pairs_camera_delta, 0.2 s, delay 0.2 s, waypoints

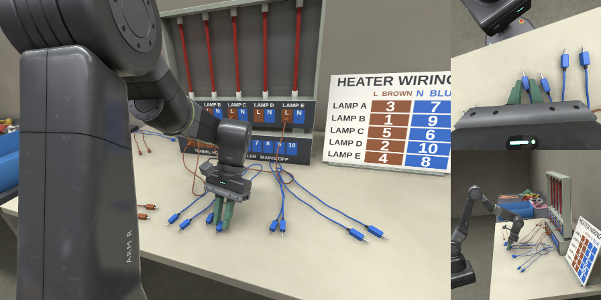R -10 184 553, -16 98 10, -82 -19 54, 17. Base. Camera 430, -9 -89 -45

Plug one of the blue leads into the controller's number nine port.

position x=+0 y=-7 z=-4 rotation rx=+0.1 ry=+0.0 rz=+0.0 grip=-17
